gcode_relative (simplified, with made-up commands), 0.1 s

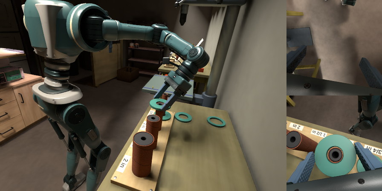R 92 -545 145, -43 38 -82, 67 75 0, 81. L 334 54 241, 0 0 -100, 0 100 0, 110. Base. Camera -367 -781 408, 74 52 -43, 59 -80 6

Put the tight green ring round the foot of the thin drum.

T1 G91 G1 X0.0 Y0.0 Z-9.8 A0.0 B0.0 C0.0 S76.5
